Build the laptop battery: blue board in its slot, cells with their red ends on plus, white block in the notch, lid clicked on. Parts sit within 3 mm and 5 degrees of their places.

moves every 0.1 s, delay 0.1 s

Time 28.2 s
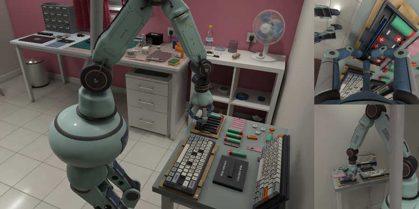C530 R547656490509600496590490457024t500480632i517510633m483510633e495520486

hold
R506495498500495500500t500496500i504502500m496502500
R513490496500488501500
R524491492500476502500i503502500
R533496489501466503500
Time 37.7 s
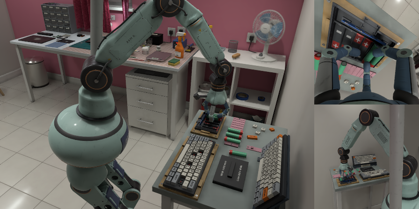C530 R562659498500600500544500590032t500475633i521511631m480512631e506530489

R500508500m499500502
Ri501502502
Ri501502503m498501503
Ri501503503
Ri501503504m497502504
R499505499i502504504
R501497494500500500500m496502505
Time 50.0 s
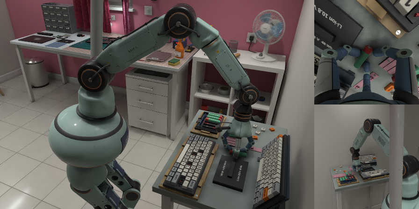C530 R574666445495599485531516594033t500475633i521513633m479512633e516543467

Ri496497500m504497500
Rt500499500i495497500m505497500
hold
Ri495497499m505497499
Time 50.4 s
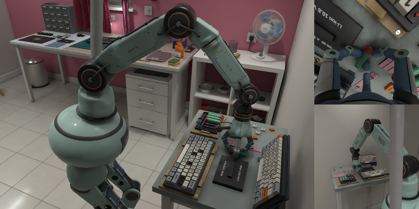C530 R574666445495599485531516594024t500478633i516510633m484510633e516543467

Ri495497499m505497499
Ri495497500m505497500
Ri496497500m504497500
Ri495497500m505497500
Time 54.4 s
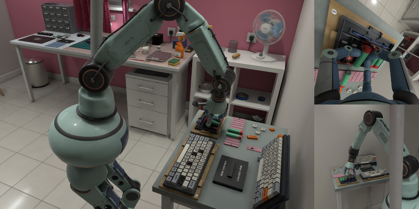C530 R558659493496595532546473585012t500477633i507506633m493506633e507531477

hold
R500499500t500504498i500498498m499498498
R500498501498500500500t500501499i508503500m492503500
R499498500496500500500t500499499i513506500m487506500
R498497497489499499500i514506500m486506500
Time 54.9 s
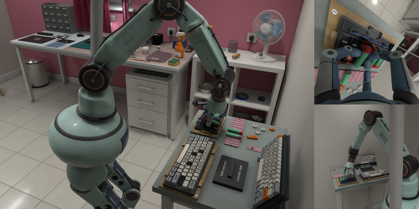C530 R558659493496596529546475586020t500477633i513508632m487509632e506530478

R498497494483499498500i510504500m491504500
R498497492481499498500i504502500
R499499490482499498500
R500502493488499498500
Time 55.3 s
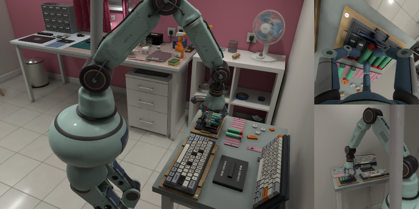C530 R557658489499600504544497590033t500475632i521512632m479512632e503527483

R500505497
R500506499
R500507500i500500501
R499508500m500500501
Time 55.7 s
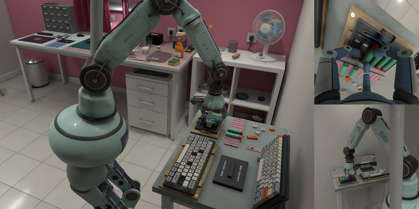C530 R557659488500600500543500590033t500475632i521512631m479512631e504528484

R499508500i500500502
R499508500i501501503
Rm500500503
Ri501501504m500501504
Ri501502505
R500506499
R503498496500500501500m498502504
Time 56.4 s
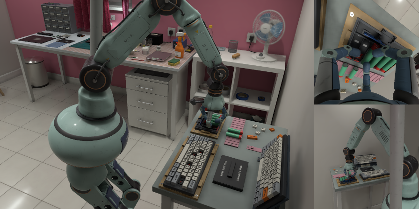C530 R557659489501600500543499590031t500475632i520511631m480511631e504528484

R508490491501500500500i502503505m498502504
R518490482504500498500
R527493474507499497500i500500499m500500499
R530498471507499497500i499499497
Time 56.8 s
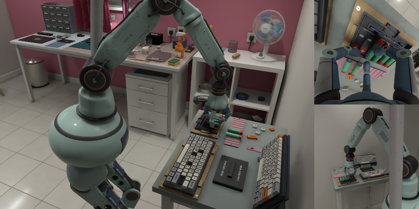C530 R563656483502600505543495590035t500476632i522514636m478513635e505529479

R531501472507500496500
R526503477506500497500m500499499
R518504483i500499499
R509503492501500499500
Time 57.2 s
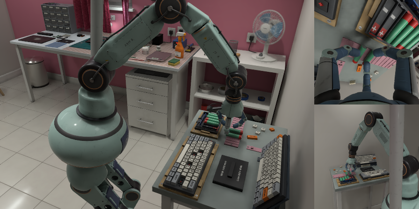C530 R575657472506599514542485590033t500475632i521513633m479512633e510534472

R503501498
hold
hold
R500509501
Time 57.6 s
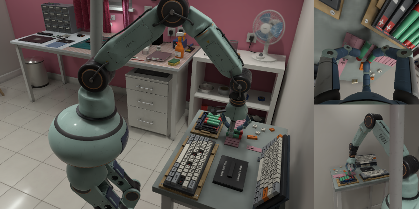C530 R577657471507599514542484589033t500476632i521512632m479512633e510535471

R501516503
R501516503
R501510502
R500506500
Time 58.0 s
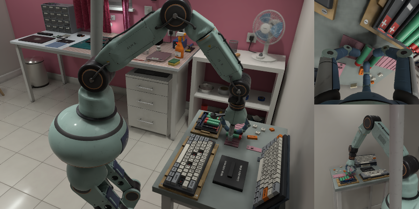C530 R577663472506599514542484589033t500476632i521512632m479512633e513538472

hold
R500500500
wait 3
Rt500505500i496498500m505498500
hold
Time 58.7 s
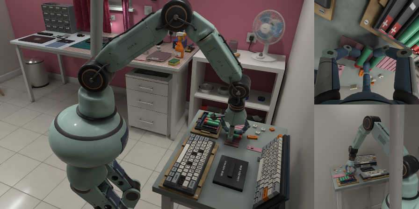C530 R577664472507599514542484589031t500476632i521512632m479512633e513539472

Ri496498500m505498500
Rt500501500i496498500m505497499
Rt500498500i496498500m505497499
Ri496497500m505497500
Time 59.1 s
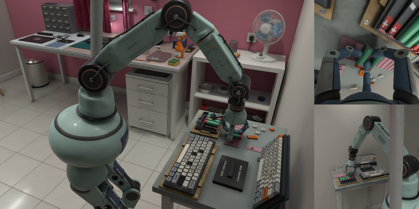C530 R577664472507599514542484589022t500479633i516510633m485510633e513539472

Ri496497500m504497500
Ri496497500m504496500
Ri495497500m505496500
Ri495497499m505496499
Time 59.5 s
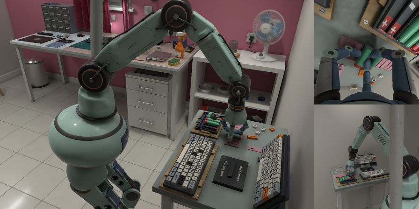C530 R577663472507599514542484589018t500477633i512508633m489508634e513539472

Ri495496499m505496499
Ri495496499m506495498
Ri495496499
Ri495495499m505495498
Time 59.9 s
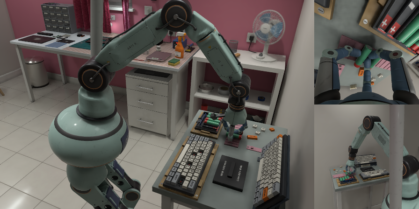C530 R577663472507599514542484589013t500477633i508507634m492507634e513538472

Rt500503499i497496498m502496498
Rt500505498i497496496m504495496
Rt500506498i495495495m505495495
hold
R499496500
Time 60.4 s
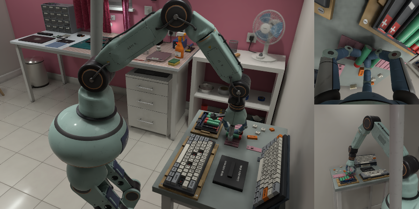C530 R577663472507599514542484589012t500478633i507507633m493507634e513539472

R497487501500500501500
R489482508501500503500
R475483518503500506500
R466486525504500508500
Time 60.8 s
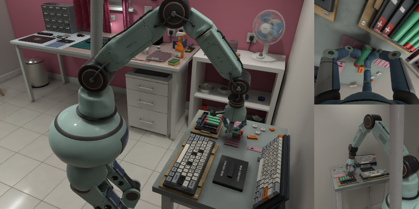C530 R573658475504599515543485589012t500478633i507507633m493507634e509533473

R463492528504500509500
R467498526504500509500
R473501521503500507500
R482502513502500504500
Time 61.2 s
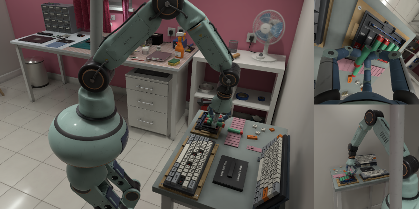C530 R558655486492597521544485588012t500478633i507507633m493507634e505529477

R491502507
R496502503
hold
hold
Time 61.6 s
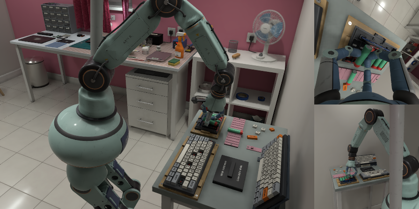C530 R554656489489597522545485588012t500478633i507507633m493507634e504528478

hold
R501502499503500498500
R502505498504501496500
R501505498503501497500
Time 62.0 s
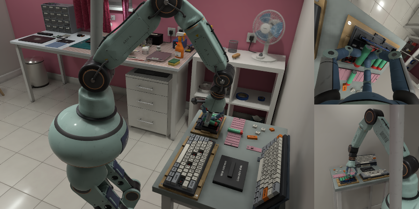C530 R555657489492596525545481587012t500478633i507507633m493507634e505529477

R500504500
R501503500500500499500
R502503499
R503501498
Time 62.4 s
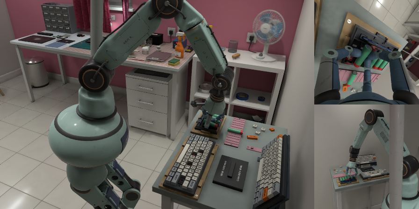C530 R555658488494596526545479587012t500478633i507507633m493507634e505529476

R503500498
hold
R501500500
hold
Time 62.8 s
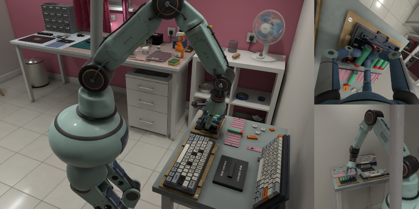C530 R556658488494596526545479587012t500478633i507507633m494507634e506530476

hold
Ri496495496
R500499500t500504498i500498497m500497497
R500499500499500500500t500500499i508502499m492502499
R500498500496500499500t500498500i513505500m486505499
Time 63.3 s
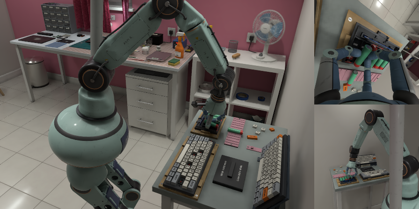C530 R556658488494597525545480587014t500477633i508507632m492507633e505529476

R498498497491499498500i514505501m485505500
R497499494487499497500t500498500i509504500m490505500
R498500492484499496500i504502500m496502500
R499500490485499496500
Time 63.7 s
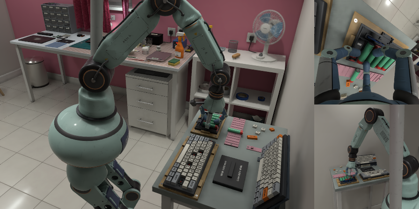C530 R555658485498600508543493590033t500475633i521512633m479512633e503527480

R500501493491499498500
R499504498497500500500
R500506500
R500507500
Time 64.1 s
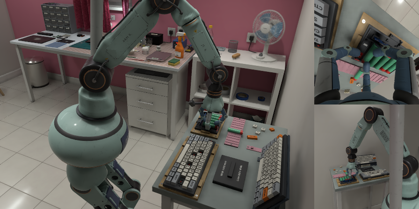C530 R555659483500600500543500590033t500475633i521512632m479512632e503526482

R500508500
R500508500500500500500
R499508499
R499507499i500502503m499502503
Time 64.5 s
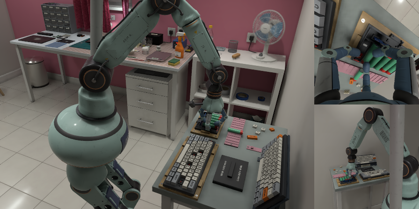C530 R555660483501600500542499591032t500475633i521511630m479511630e503527482

Ri501502504m499502504
hold
R500505499i501502505m499502505
R504498499i502502505
R511490498m498503505
R525490496i501502503
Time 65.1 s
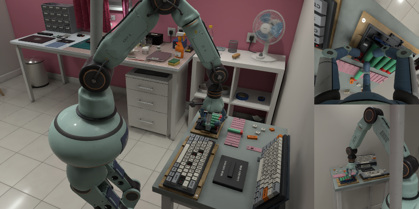C530 R557658483500600500543500591034t500475633i522513634m479513634e503527481

R536493495i499500499m500500499
R542498495i499499498m500499498
R542501495i499499497m501498497
R533503495m500499498
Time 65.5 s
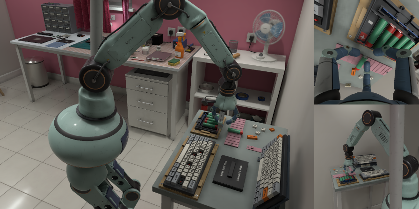C530 R572656481500600500543500590034t500475633i521513634m479513634e510534480

R524504496
R512503498
hold
R500500500
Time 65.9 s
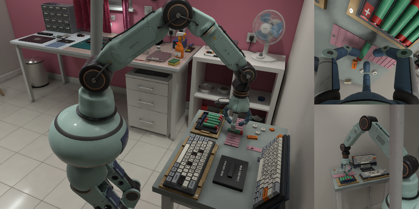C530 R581657480500600500543500591033t500475633i521513633m479512632e514539480

hold
R500502500
R500509501
R500516502
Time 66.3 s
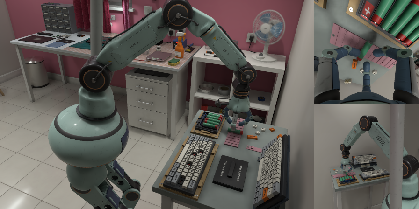C530 R581658480500600500543500590033t500475633i521513633m479512632e514540480

R500516501
R500511500
R499505500
hold
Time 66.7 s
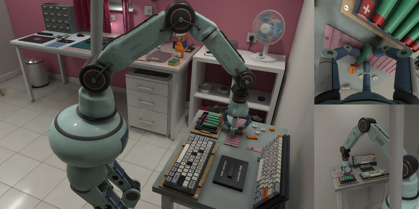C530 R581664480500600500543500590033t500475633i521513633m479512632e516542480

hold
hold
Rt500505500i496497500m504498500
hold
R500501500i496497500m504498500
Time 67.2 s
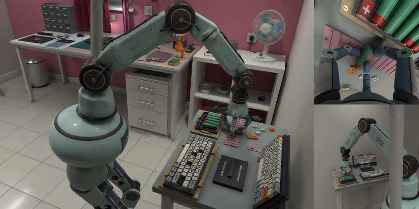C530 R581664480500600500543500590030t500477633i520512633m480512632e516542480

Rt500504500i496498500m504497500
Rt500498500i496498500m504497500
Ri496497500m504497500
Ri496497500m505497500
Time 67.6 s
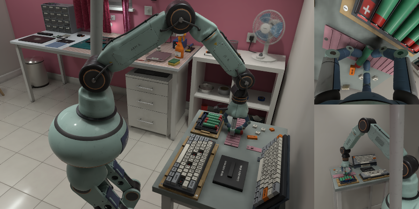C530 R581664480500600500543500590023t500478633i515510633m484509633e516542480

Ri496497500
R500500500i495497500m505497500
Ri495497499m505496499
Ri495496499m505496499
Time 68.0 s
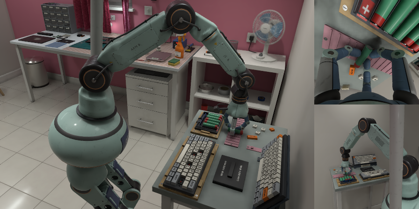C530 R581664480500600500543500590018t500477633i512508634m488508634e516542480

Ri495496499m505496499
Ri495496499m505496499
Ri495496499m505496499
Rt500504499i498497498m502497498
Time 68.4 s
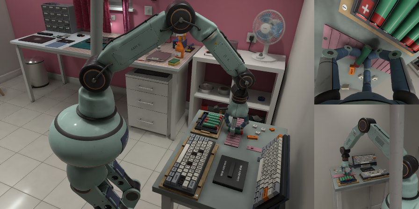C530 R581664481500600500543500590013t500476634i508506634m492506634e516542480

Rt500506497i496496495m504496495
R499496499t500507497m504496495
R497488499
R488482501502500502500
